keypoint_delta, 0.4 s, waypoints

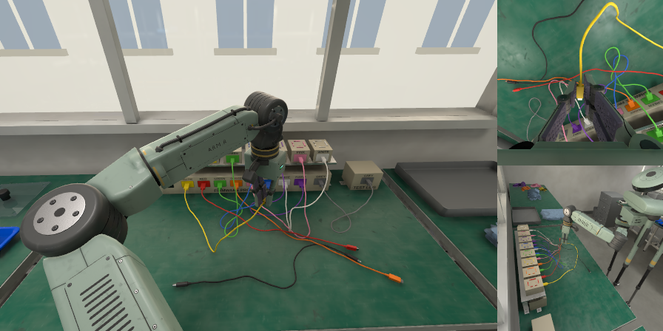R 43 405 469, 4 100 6, -86 0 51, 12. Base. Camera 566, 0 54 84, 100 0 0

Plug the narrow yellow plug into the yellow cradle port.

R500500500489499506509499494 B493569501
